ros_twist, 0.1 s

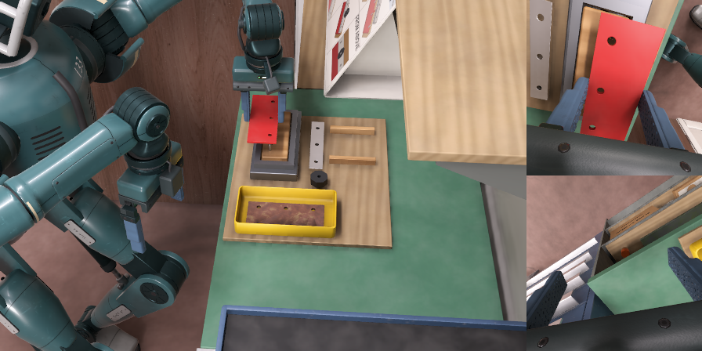R 392 -141 162, 0 0 -100, 0 100 0, 110. L 404 230 93, -1 0 -100, -93 -36 1, 54. Base. Camera 895 -820 1049, -31 65 -69, 91 41 -2

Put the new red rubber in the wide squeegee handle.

right_twist: {linear: {x: 0.000, y: 0.000, z: 0.000}, angular: {x: 0.00, y: 0.00, z: 0.00}}
right_gripper: {position: 0.110}
left_twist: {linear: {x: 0.001, y: 0.000, z: -0.021}, angular: {x: 0.00, y: 0.00, z: 0.00}}
left_gripper: {position: 0.045}
cmd_vel: {linear: {x: 0.000, y: 0.000}, angular: {z: 0.00}}
